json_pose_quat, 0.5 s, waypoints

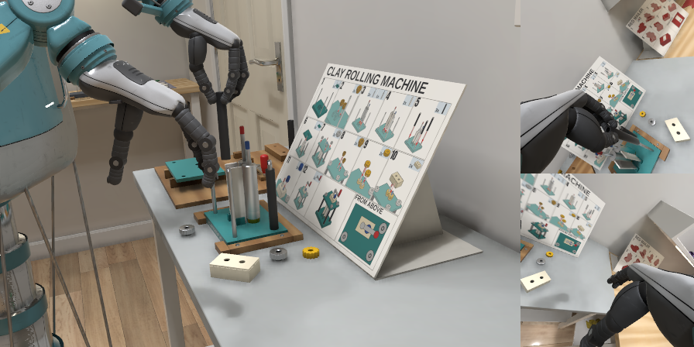R 439 -228 211, 0 0 -100, 100 0 0, 96, tips 15 -12 123, 21 106 124, 4 106 125. L 449 31 260, 0 0 -100, -98 -18 0, 7, tips 14 -34 124, 24 -54 125, 7 -57 125. Base. Camera 679 -814 393, -20 94 -29, 98 18 -8
{"right": {"position": [0.439, -0.228, 0.211], "rotation": [0.000, -0.707, -0.707, 0.000], "gripper": 0.096, "thumb": [0.015, -0.012, 0.123], "index": [0.021, 0.106, 0.124], "middle": [0.004, 0.106, 0.125]}, "left": {"position": [0.449, 0.031, 0.260], "rotation": [0.001, 0.767, -0.642, 0.000], "gripper": 0.007, "thumb": [0.014, -0.034, 0.124], "index": [0.024, -0.054, 0.125], "middle": [0.007, -0.057, 0.125]}, "base": [0.000, 0.000, 0.000]}

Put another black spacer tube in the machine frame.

{"left": {"position": [0.450, 0.030, 0.250], "rotation": [-0.016, 0.767, -0.642, -0.010], "gripper": 0.000, "thumb": [0.014, -0.046, 0.120], "index": [0.023, -0.049, 0.123], "middle": [0.006, -0.050, 0.122]}}
